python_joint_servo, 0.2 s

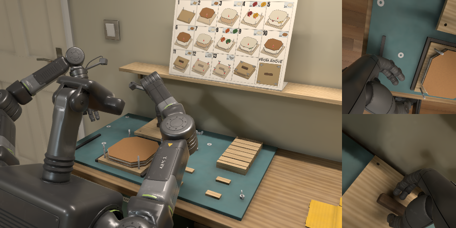R joints 132 -8 -92 41 77 -77 51, 739 75 62, 0 0 -100, 100 0 0, 34, tips 15 22 125, 24 72 126, 6 71 125, -10 40 67, -21 39 59. L joints 141 51 -91 74 130 -113 89, 526 246 148, -51 -73 -46, -34 -32 88, 37, tips 15 -21 124, 24 -73 125, 7 -73 125, -10 -40 66, -21 -39 59. Torso joints 56. Base. Camera -238 -512 578, 80 46 -39, 49 -87 -1
right.servo_j([2.300, -0.138, -1.598, 0.721, 1.340, -1.342, 0.894])
right.gripper.move(0.034)
right.move_thumb(0.015, 0.022, 0.125)
right.move_index(0.024, 0.072, 0.126)
right.move_middle(0.006, 0.071, 0.125)
right.move_ring(-0.010, 0.040, 0.067)
right.move_little(-0.021, 0.039, 0.059)
left.servo_j([2.468, 0.885, -1.581, 1.296, 2.269, -1.964, 1.553])
left.gripper.move(0.037)
left.move_thumb(0.015, -0.021, 0.124)
left.move_index(0.024, -0.073, 0.125)
left.move_middle(0.007, -0.073, 0.125)
left.move_ring(-0.010, -0.040, 0.066)
left.move_little(-0.021, -0.039, 0.059)
torso.move(0.056)
base.move(0.000, 0.000, 0.000)

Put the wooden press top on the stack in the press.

right.servo_j([2.289, -0.135, -1.601, 0.730, 1.332, -1.336, 0.903])
right.move_middle(0.006, 0.071, 0.126)
left.gripper.move(0.036)
left.move_middle(0.007, -0.072, 0.126)
left.move_little(-0.021, -0.039, 0.060)
